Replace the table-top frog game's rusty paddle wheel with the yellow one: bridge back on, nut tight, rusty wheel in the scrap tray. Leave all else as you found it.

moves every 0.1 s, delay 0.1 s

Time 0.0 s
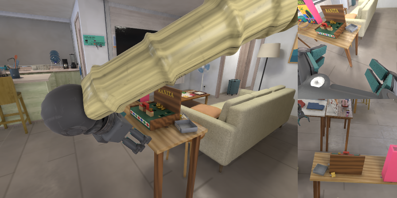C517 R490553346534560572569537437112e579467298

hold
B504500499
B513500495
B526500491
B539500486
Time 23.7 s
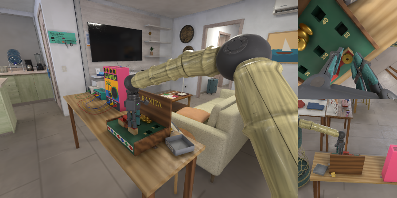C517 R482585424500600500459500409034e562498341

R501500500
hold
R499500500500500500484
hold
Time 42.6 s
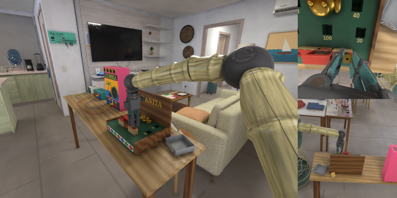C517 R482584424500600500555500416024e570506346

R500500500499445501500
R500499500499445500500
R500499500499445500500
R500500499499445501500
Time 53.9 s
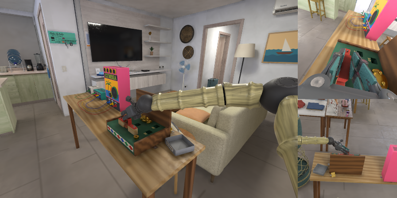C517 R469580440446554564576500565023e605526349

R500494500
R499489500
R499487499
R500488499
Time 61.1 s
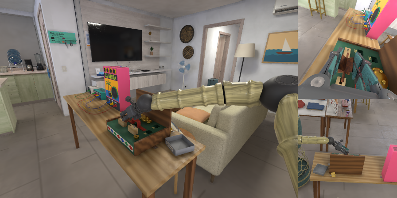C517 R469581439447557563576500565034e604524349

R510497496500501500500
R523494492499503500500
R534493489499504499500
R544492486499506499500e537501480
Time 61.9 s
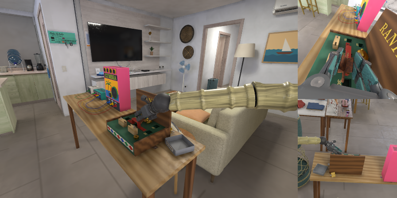C517 R494577431454557568583500556034e625524337

R549510484499506499500
R548517485500506499500
R548523485500507500500
R547525485500507500500
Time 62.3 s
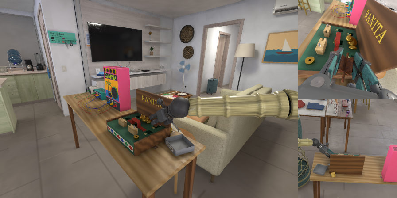C517 R516581424461558572588500548034e642530325

R545525485500506500500
R543525485500506500500
R539525487500505500500
R528525491501504499500
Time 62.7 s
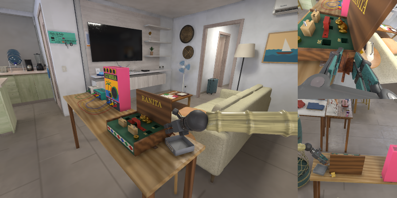C517 R535592418468557575592501539034e657542315

R516525494
R507524497500501500500
R502521498
R500515500
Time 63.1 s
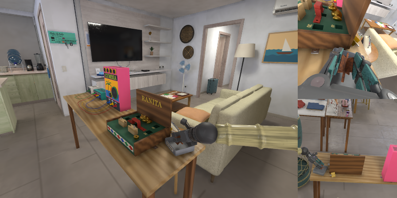C517 R544603415471557577593500536034e663550310

R499511500
R499506499
hold
R500500500
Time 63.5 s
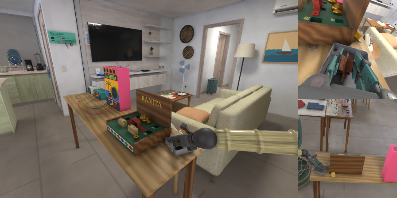C517 R544608415470557577593500536034e663552311

hold
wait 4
R499499499
hold
R499499500
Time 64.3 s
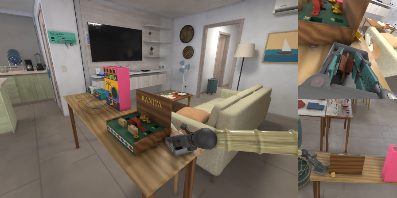C517 R544608415470557577593500536034e663552311

hold
hold
hold
R499501499
R499502499
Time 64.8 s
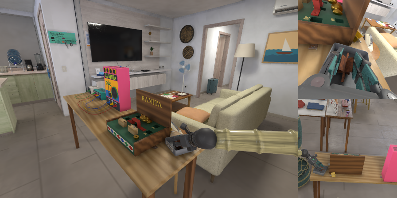C517 R544608415470557577593500536034e663552311

R500503500
R500499500
hold
hold
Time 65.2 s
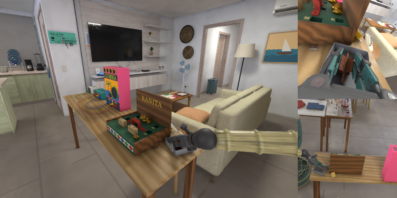C517 R544608415470556577593501536034e663552311

hold
R499500500
hold
R499500500500500500512
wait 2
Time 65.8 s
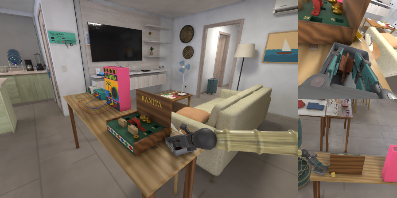C517 R544608415470557577593500536035e663552311

hold
hold
R500497500
R500492500
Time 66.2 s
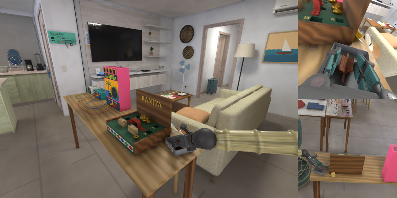C517 R544609415470557577593500536047e663552312

R500484500
R500476501
R505472505498499500500
R511472512496497501500
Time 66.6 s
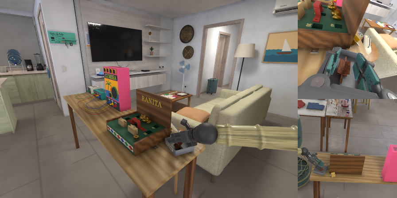C517 R544601415470557577593501536047e663549310

R519476521493495502500
R525480528491493503500e504500493
R524485532489491504500e502505500
R519490532488490505500
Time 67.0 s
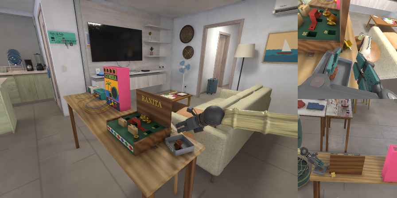C517 R553591425462564567590508543047e664546306

R509495531488489506500
R497500527488489507500
R490505526488489508500
R487507526488488508500
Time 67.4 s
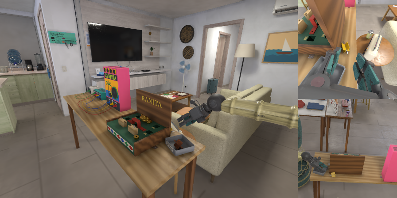C517 R556589438446570547580525554047e660547313

R487507525489488509503
R486506524490488510500
R487506524490488510500
R486507525489489510500
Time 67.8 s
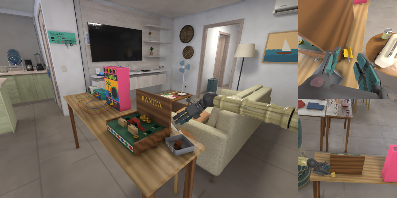C517 R550592449430568524565545562049e650553328

R486507525490489510500
R486505525491489511500e463528538
R488507523491490511500e464535534
R490510519492492509500e466535530
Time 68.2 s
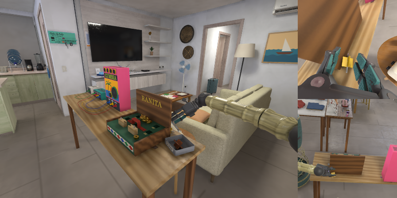C517 R545594460418558501545563563050e636562344

R493509514495495506500e475527519
R495507507498497503500e485518511
R498504502499499502500e494510505
Re499504501
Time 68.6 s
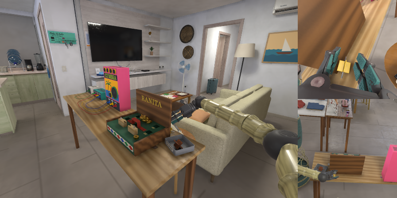C517 R542598465414551491535570562050e624574354

hold
hold
hold
hold
R499501499500500499493
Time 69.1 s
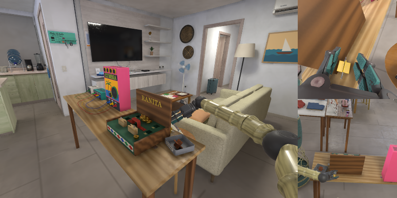C517 R542598465414550491535571561050e624574354

R498502499500499499474e499507500
R496504498e500511500
R495508496500499500493e501512501
R494508493e505514498
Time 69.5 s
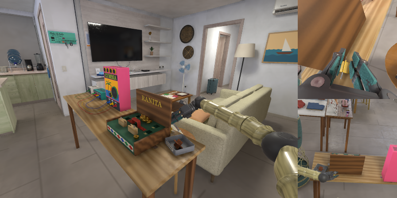C517 R542600465414551491535570562023e624577354

R493510491e507515496
R494511490e509512495
R495511490
R496506492
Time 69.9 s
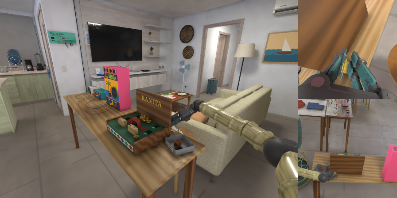C517 R539604461414551490535570562017e626582353

R496505494
R498502498
hold
R500499500500500500483
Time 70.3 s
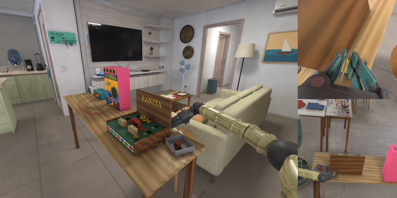C517 R538607459414551490535570562017e628584351

hold
hold
hold
R500498500
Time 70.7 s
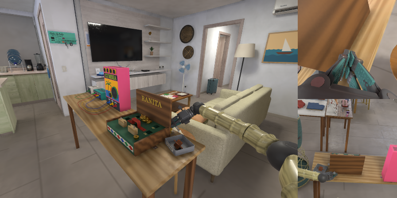C517 R538607459414551490535571562002e628584352

R502492505
R505486511
R507483514
R507484513
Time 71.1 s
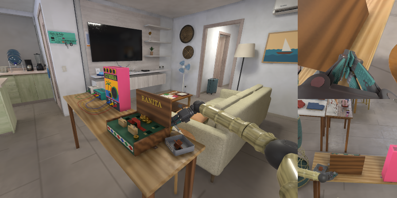C517 R539604462414550490534571562002e626583353

R504490508
hold
hold
hold
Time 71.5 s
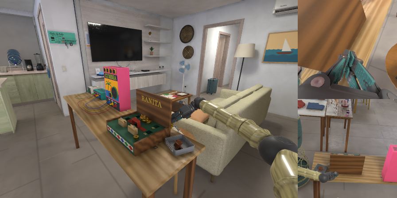C517 R541600465414551490535570562002e622581355

R500493500
R500486500
R499473499
R498462500
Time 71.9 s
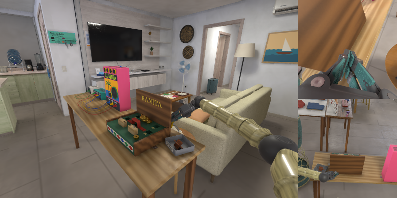C517 R541597465414551490534570562002e622580355

R498452500
R498447500
R497445499501500500500
R497446500
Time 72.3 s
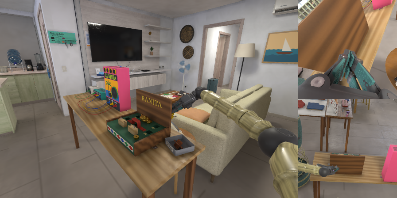C517 R541579465414551490535570562002e620571356

R498445500
R498445500
R497446499
R495448499501501499500
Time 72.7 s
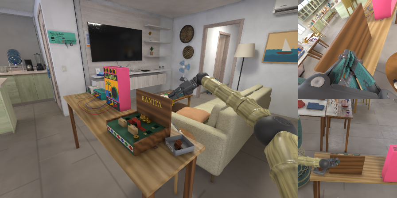C517 R541555465414551491535570563002e614560357

R488455496503502497500
R479465492505502496500
R468479488507504494500
R459491485509506491500
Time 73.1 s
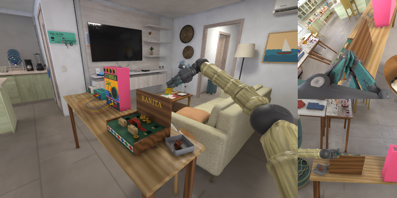C517 R536536463416554494538566565002e609549357

R453497483511506490500
R450498481512506490500
R449500481513507490500
R450500481513507490500
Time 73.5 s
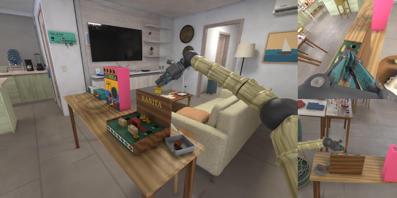C517 R516534456425565511553549569002e613542353

R449499481513506491500
R448499481512506491500
R449500481512507490500
R450500481513507490500
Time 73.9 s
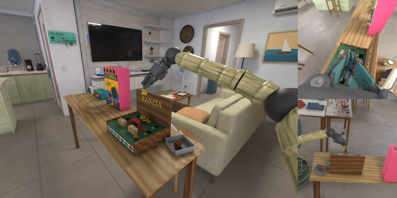C517 R495534449437571530565528571002e611533350

R453503482512506491500
R458509484511505493500
R469522488508504495500
R481534492505503497500
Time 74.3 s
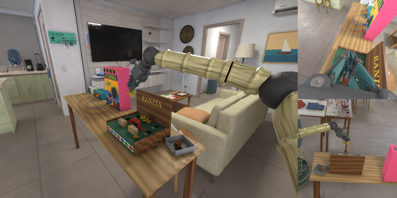C517 R475536442450572548574506567002e602520348

R491544496502501498500
R496550498501500499500
R498552499
R499553498
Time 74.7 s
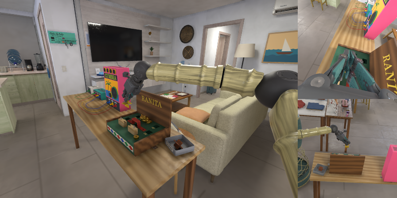C517 R470554439454571553576500565002e600521349

R498547498
R498541498500500499500
R499530499
R500522499
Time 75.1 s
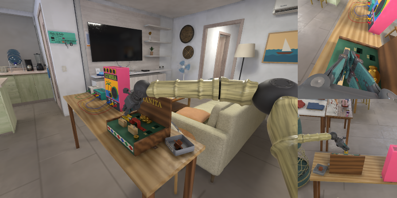C517 R469575439454571554576500565002e601527352

R500513499
R500508499
hold
hold
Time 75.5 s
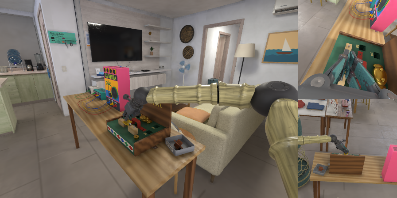C517 R469582439454571554576500565002e601529353

hold
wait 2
R499500500
R499501501
R499502501
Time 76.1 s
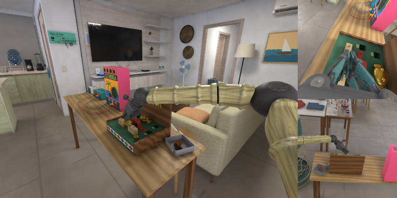C517 R469582439454571553576500565002e601529353

R500503500
R500504499
R500504499
R500504500
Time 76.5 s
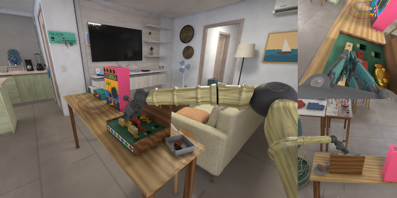C517 R469584439454571554576500565002e601530353

R500504500
R500503499
hold
hold
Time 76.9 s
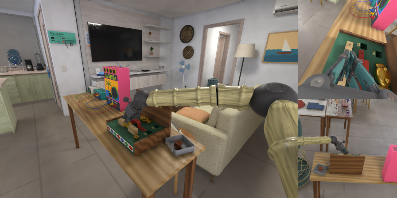C517 R469585439454571553576500565002e601530353

R499500500
hold
hold
R500500500501500500512
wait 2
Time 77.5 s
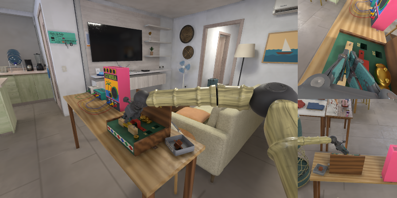C517 R469585439455571554576499565012e601530353

hold
R499499500
R499495500
R500490500
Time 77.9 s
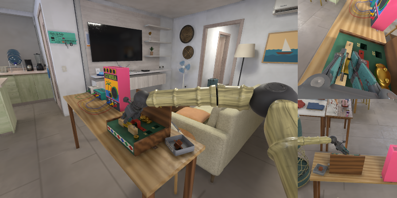C517 R469585440454571554576499565018e601530353

R502483501500500501500
R505480504502500502509
R513486511505500504500
R521495518508500506511
